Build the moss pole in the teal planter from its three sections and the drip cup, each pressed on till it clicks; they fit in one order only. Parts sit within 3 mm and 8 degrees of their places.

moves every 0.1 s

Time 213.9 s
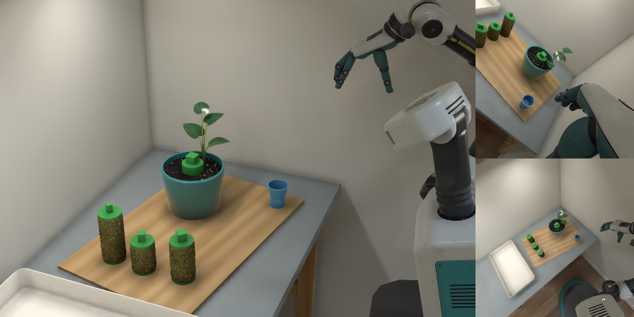C529 R570658625500600500403500526096t515488623i521606624m504606625r487607622l472604602e657659615

R500498498
hold
Ri501500500r500489501l500498501
Ri502500500m501500500r500458494l502476507
Rm502500500r502436467l506446496
Rm502500500r503447447l507438468
Ri501500500r502476454l504461454
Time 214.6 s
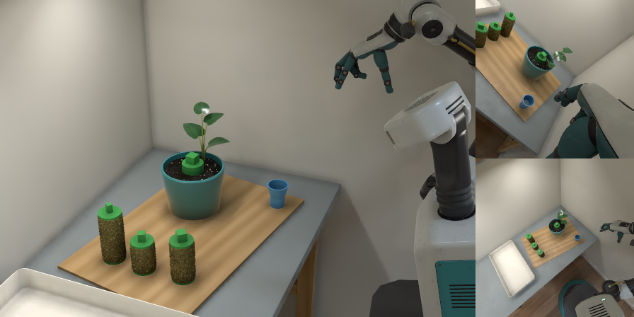C529 R570658625500600500403500526096t515488623i523605624m505606625r488552605l476565606e657659615

Rr501496475l502487462
Rl500501484
Rr500500498l501500495
R500495499r500500498
R501490498l500500498e500497503
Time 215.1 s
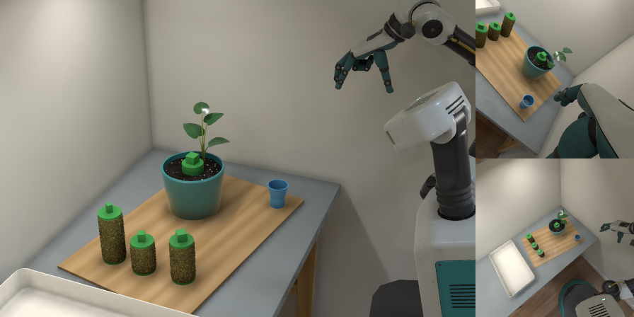C529 R570658625500600500403500526096t515488623i524605624m506606625r490540567l479539561e657658615

R502483498e501491505
R502477497501500501500l500500499e502485508
R502473498e503476503
R501468498e506465494
R500469498e505465495
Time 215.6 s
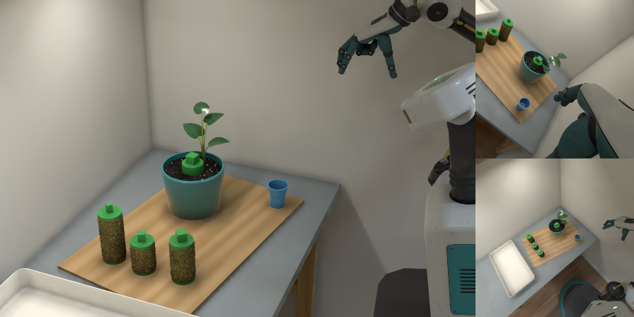C529 R571647625499600500403499526096t515488623i524605624m506606625r490540566l478539560e660646613

R499471498e504469498
R499475498e502476503
R499476499e502477503
R498476499e502476502
R498475499e502475502
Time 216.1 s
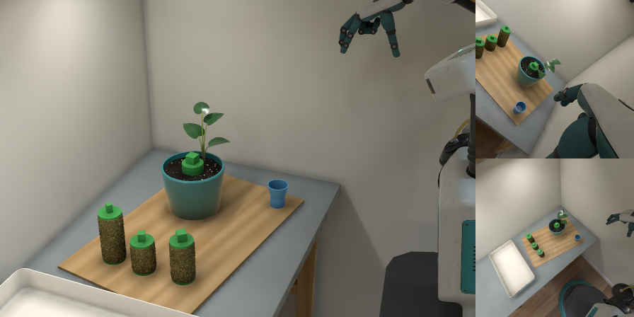C529 R571636625499600500403499526096t515488623i524605624m506606625r490540566l478539560e662630611

R498475498e502476503
R499475498e501476503
R498476499e501477504
R498475500e501475502
R497477499e500477503
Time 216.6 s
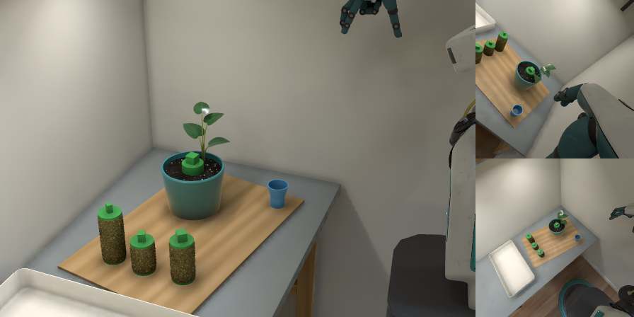C529 R571623625499600500403499526096t515488623i524605624m506606625r490540566l478539560e664615610

R498477499e500477502
R497479499500500500500e500479504
R497482499e499485509
R497488499e498494513
R498494499500500499500e498501511
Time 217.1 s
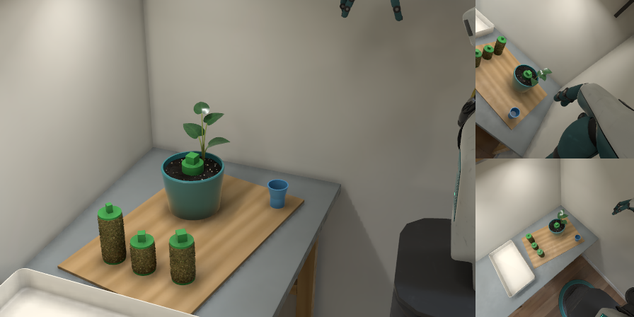C529 R570614625499600500403499526096t515488623i524605624m506606625r490540566l478539560e664605611

R498498499e498503506
Re499503502
R498498498500500500500
R499497498
hold
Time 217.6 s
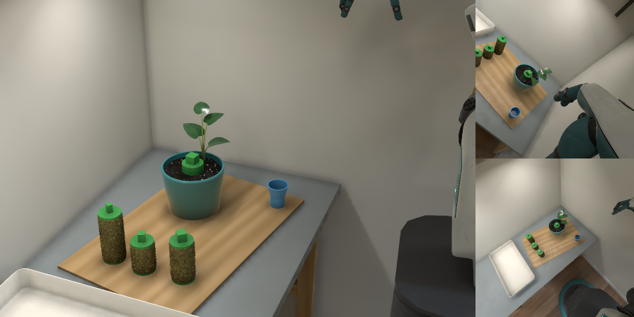C529 R570615625500600500403500526096t515488623i524605624m506606625r490540566l478539560e664605612

B499503505
B498510519
B495519536
B493527551
B491533561
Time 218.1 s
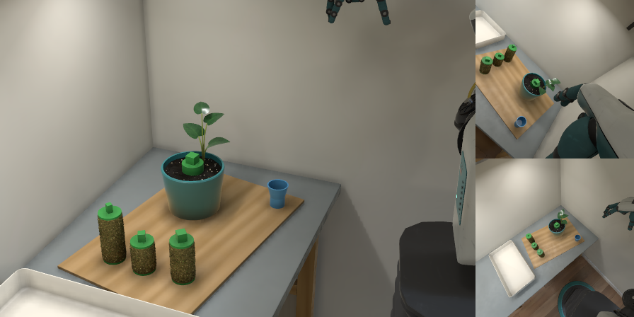C529 R562615617500600500402500519096t515488623i524605624m506606625r490540566l478539560e654603608

B491535565
B491533562
B492528553
B494520539
B497511522
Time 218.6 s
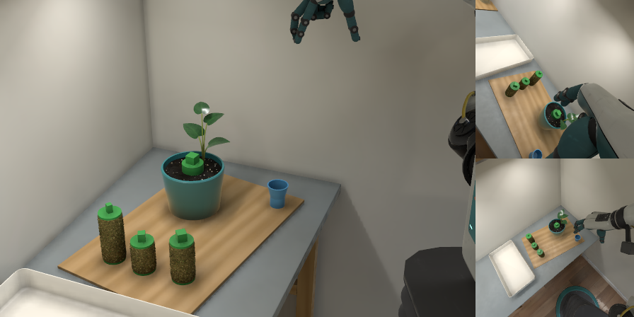C529 R540614583500600500400500496096t515488623i524605624m506606625r490540566l478539560e633605599

hold
hold
hold
hold
hold
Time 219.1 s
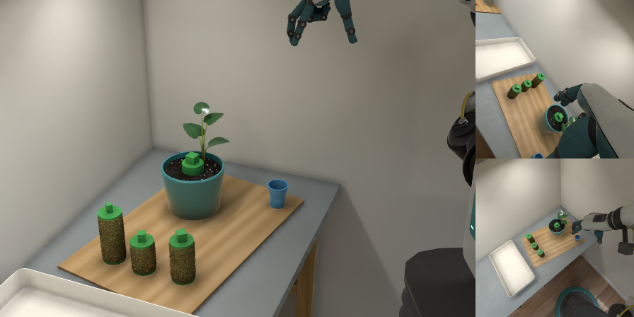C529 R539615583500600500400500495096t515488623i524605624m506606625r490540566l478539560e632605598

hold
hold
hold
hold
hold
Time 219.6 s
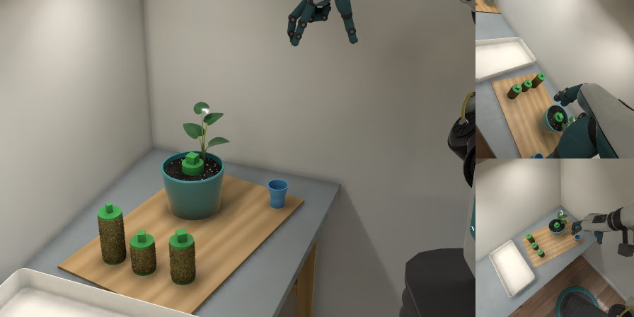C529 R539614583500600500400500495096t515488623i524605624m506606625r490540566l478539560e632605598

R497499499
R495500501501499501500
R491501504
R489501506500498502500
R486502508500497502500
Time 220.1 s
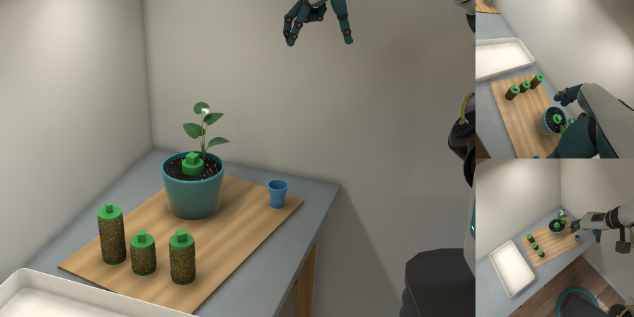C529 R537615584499600501400499494096t515488623i524605624m506606625r490540566l478539560e630607600

R485503509501497503500
R482505510501497503500
R480507511501497503500
R477509512500497503500
R475510512500497504500
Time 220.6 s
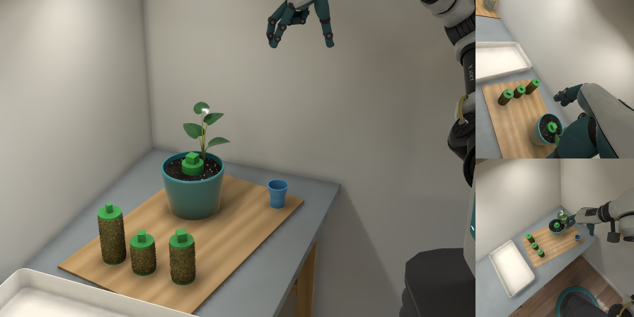C529 R528619590493600501401494488096t515488623i524605624m506606625r490540566l478539560e621616607

R473512513500497504500
R471515513501498504500
R469519513500498504500
R467521511500498504500
R465524510500498503500e467536503
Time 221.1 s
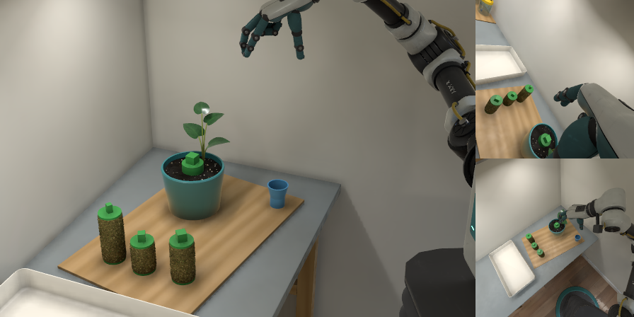C529 R513628597486599499402487484096t515488623i524605624m506606625r490540566l478539560e604635612

R466527509500498502500e470533500
R465530505500498502500e466540497
R465533503500499502500e465542493
R465535500499500502500e466540490
R466538497499500501500e467541486
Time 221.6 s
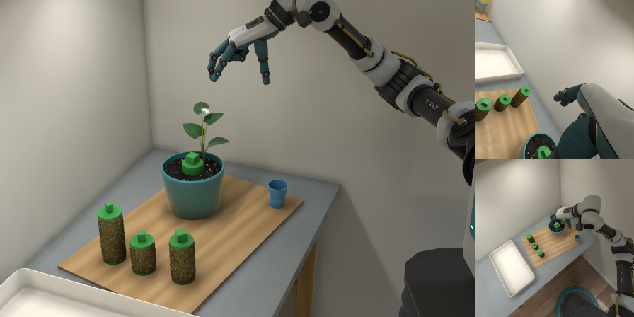C529 R496645600483599497403483482096t515488623i524605624m506606625r490540566l478539560e587654609

R467540494499499500500
R468542490
R470543487500499499500
R472543483500499498500
R474543480499500497500
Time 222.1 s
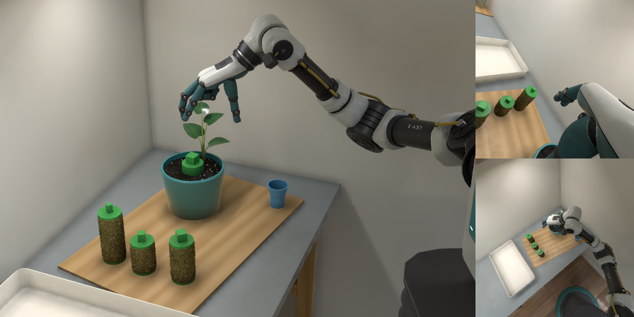C529 R480667596485599495403485481096t515488623i524605624m506606625r490540566l478539560e571674598

R477543477500500497500
R480541475500499497500
R482539473500498497500
R485536472500498496500
R487534471500499496500
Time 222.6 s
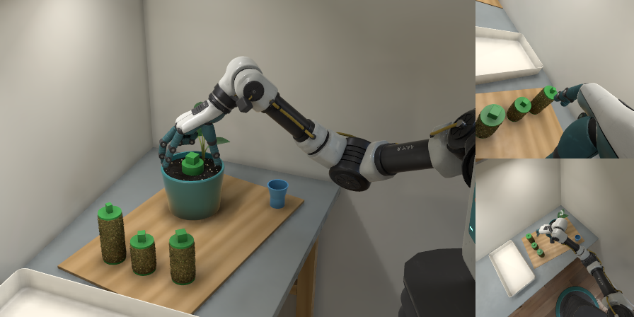C529 R471686585491599494403490479096t515488623i524605624m506606625r490540566l478539560e561689582

R489531470500499496500
R492528471500498497500
R494525472501498497500
R495521475501498497500
R496518477501499497500
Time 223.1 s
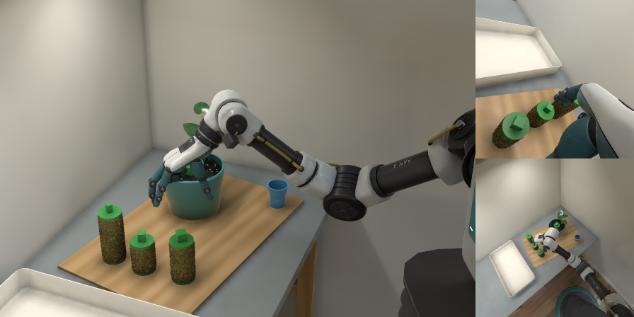C529 R466703569498600494403497476096t515488623i524605624m506606625r490540566l478539560e556697567

R497514480500499498500
R499511483500499498500
R499508487
R500505490500499499500
R501502494
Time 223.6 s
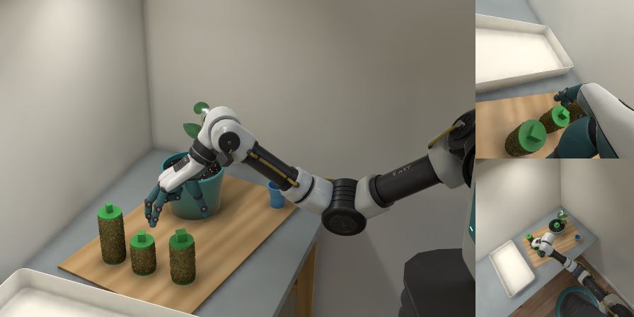C529 R465708562501600495403499475096t515488623i524605624m506606625r490540566l478539560e554700560

hold
hold
R501498499
hold
hold
R501496498
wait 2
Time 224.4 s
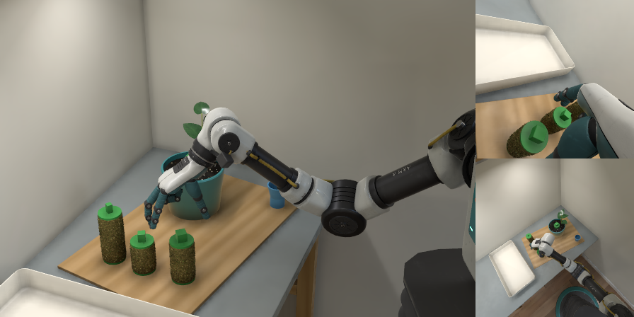C529 R465709561501600494403500474096t515488623i524605624m506606625r490540566l478539560e554701559

hold
R502508498t500504501i500494501m500495500
R502519498t500512501i500485501m500488500
R503529497t500511501i500486501m500488500
R502531497t500512500i500495500m500488500
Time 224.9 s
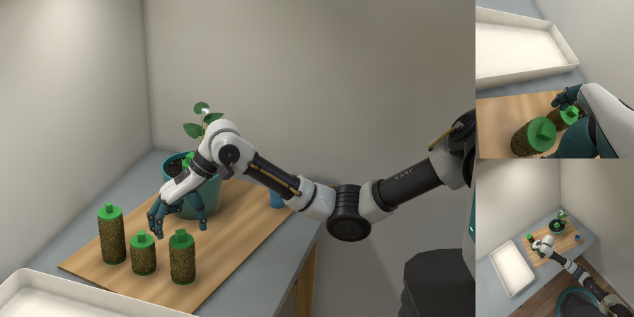C529 R465717561501600494403500474079t515499624i524591626m506595625r490540566l478539560e557703559

R502529497t500505500i500497500m500495500
R502522498t500501500i500500499m501500500
R502512498t500508501i500494500m500497500r500501499l500500499
R501504499t500501500i500501500m500499500r500501500l501500500
Rt500507500i500498501m500496500r500500499l501500499
